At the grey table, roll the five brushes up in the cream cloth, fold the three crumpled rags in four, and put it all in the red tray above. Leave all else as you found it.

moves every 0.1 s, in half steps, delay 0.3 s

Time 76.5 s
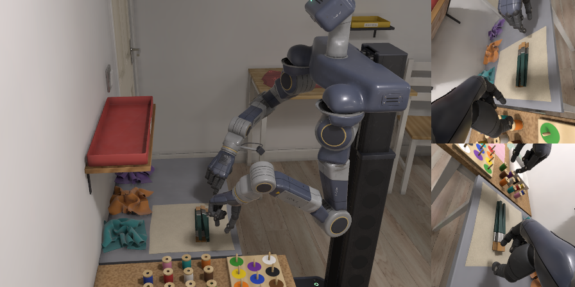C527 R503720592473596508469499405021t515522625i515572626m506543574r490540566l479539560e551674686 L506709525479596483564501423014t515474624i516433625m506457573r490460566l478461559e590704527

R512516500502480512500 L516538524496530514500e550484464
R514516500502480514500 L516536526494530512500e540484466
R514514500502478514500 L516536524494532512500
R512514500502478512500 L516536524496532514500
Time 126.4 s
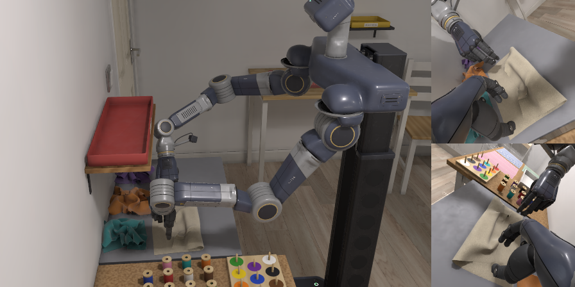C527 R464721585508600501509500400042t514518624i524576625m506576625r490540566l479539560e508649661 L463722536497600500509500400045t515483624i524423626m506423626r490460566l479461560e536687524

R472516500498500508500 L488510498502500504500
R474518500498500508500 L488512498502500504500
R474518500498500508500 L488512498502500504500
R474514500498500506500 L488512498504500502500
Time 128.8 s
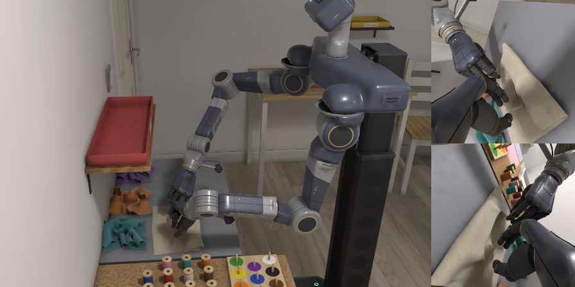C527 R467729574450587493509496400031t515524624i524570625m506570625r490540566l478539560e512648668 L470729545450587500509505401027t515473624i523431625m506432625r491460566l479461559e567702528

R504512498e500508494 L504512502
R502510500e498504494 L502510500
R502506500e498500496 L502506500
Re498498498
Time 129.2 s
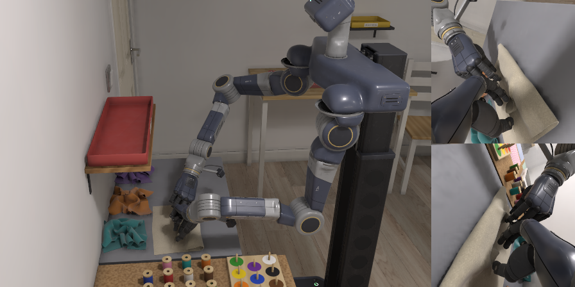C527 R468733574451587493509496400032t515523624i524570625m506570625r490540566l478539560e513652668 L471732545450587500509505401029t515476625i524431625m506431625r490460566l479461560e569703528

hold
R504498500
hold
Rt500502500i500498500m500498500 Lt500498500
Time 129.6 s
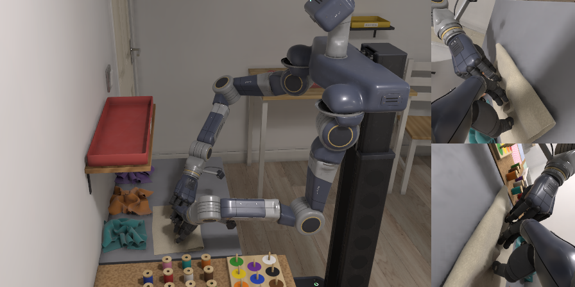C527 R468734574451587493509497400032t515523624i524570625m506570625r490540566l478539560e513652667 L471733545450587500509505401029t515476625i524431625m506431625r490460566l479461560e569703528

Rt500506499m500497499l501500499 Li500502500m500502500
Rt500502500i500498500m500498500l501500500
Rt500505499i500498499m500497499l500500499 Li500501500m500501500
Rt500500501i500498500m500498500l500500501 Lt500499500
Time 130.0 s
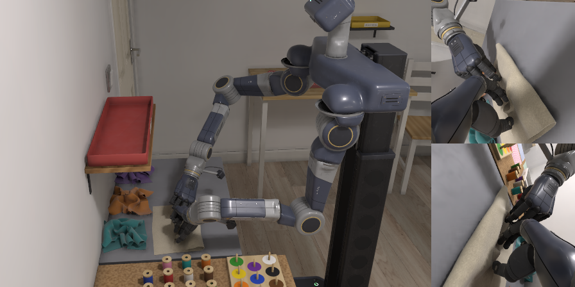C527 R468733574451587493509497400030t515524624i524569625m506569625r490540566l478539560e513652667 L471733545450587500509505401029t515475625i524431625m506431625r490460566l479461560e569703528

Rt500504500i500498500l500500499 Lt500494498i500502499m500502499
Rt500499501i500499501l500500501 Lt500498500i500502500m500502500
Rt500505499i500499500m500497500l500500499 Lt500495499i500502500m500503499r500500499l500500499
Rt500501500i500497500m500498500l500500501 Lt500500501m500502501r499500500l501500500
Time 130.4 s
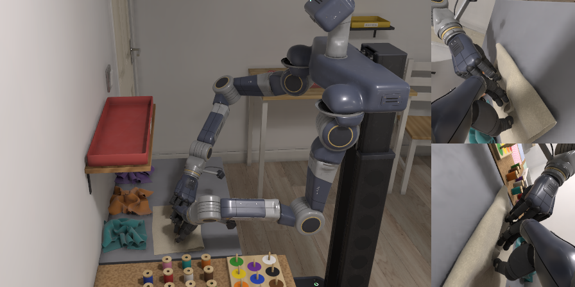C527 R468733574451587493509497400023t515528624i524567625m506566625r490540566l479539559e513652667 L471733545450587500509505401024t515472624i524433625m506433625r490460566l479461560e569703528

Rt500504499i500498499l501500500 Lt500498500m500501500r499500500
Rt500499500i500498500 Lt501491498i499505499m500504499r500500498l500500498
Rt500504499m500498499l500500499 Lt500498500i500501500m500502500r501500500l500499500
Rt500500501m500498501l500499500 Lt500494498i500503499m500504499r500500498l500500499
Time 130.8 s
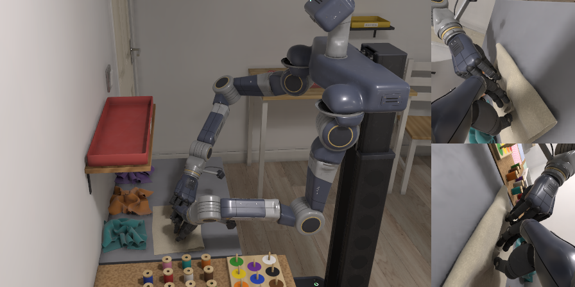C527 R468733574451587493509497400018t515531624i524564625m506564625r490540566l479539560e513652667 L471733545450587500509505401019t515469624i524435625m506436625r490460566l479461559e569703528

Rt500501500m500499500l500499500 Lt500503501i500499501m500499501r500500501l500500501
Rt501508498i499495499m500496499r500500498l500500499 Lt500494499i500503500m500503499r500500499l500500499
Rt500502500i500499500m500498500r499500500l500501500 Lt501488496i499506498m500506497r500500497l501500497
Rt500506498i500497499m500496499r500500498l500501498 Lt502483494i499509497m500509496r500500497
Rt499496501i501501500m500501500r500500501l500500501 Li499507498r500500497l501499498
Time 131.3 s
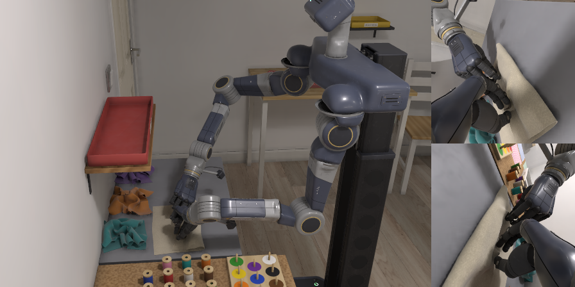C527 R468733574451587493509497400015t515533624i523563625m506562625r490540566l479538559e513652667 L471733545450587500509505401011t515464623i523438625m506439625r490460565l478461559e569703528

Rt500504499i500497500m500498499r500500499l501500500 Lm500505499r500500497l500499498
Rt499497502i500500501m500501501r500500502l500500501 Ll500500498
Rt500502500i499500500m500499500r500500501 Lt500494498m500501500r500499497l500500498
Rt501510497i499496498m500494498r500500498l500500498 Lt500497500i500505499m500500501l500499498
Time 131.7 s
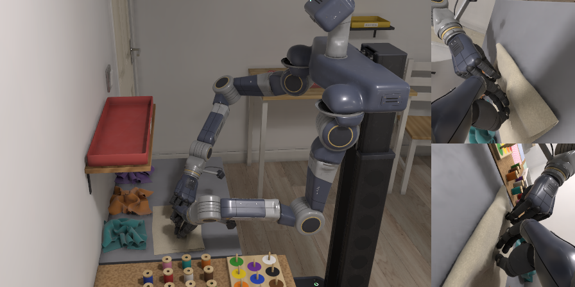C527 R468733574451587493509497400009t515536623i524561624m506559624r490540565l479539559e513652667 L471733545450587500509505401000t516455621i523442624m506446622r490460561l479460555e569703528

Rt500500501i500497501m500498501r500500501l500500501 Lr500499498l500499498
Rt500500501i501500500m500501500r500500501l501500500 Lt500494498i499507498m500502500l500499498
Rt499494502i501501501m500502502l500500501 Lt500495498r500499499
Ri501500500 Lt500498499i499505499m500501500r499499499
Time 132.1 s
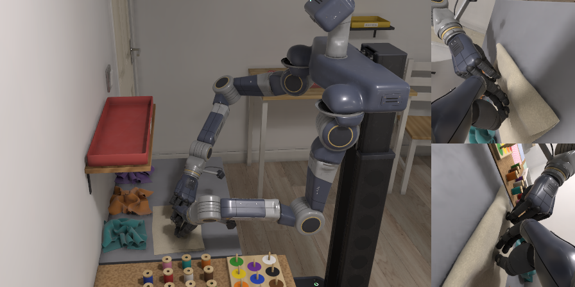C527 R468733574451587493509497400000t516542622i523558624m506556623r490540564l479539558e513652667 L471733545450587500509505401000t516455621i523442625m506446623r490459558l478459553e569703528

Rt500503501i500497501m500497501 Lt500497499r499499499
Rt500504500i500495500m500495500 Lt501490496i499508497m499504498
Rt500505500i500494500m500494500 Lt501487494i498510496m499505497r500499500
Rt500506500i500494500m500494500 Lt501487494
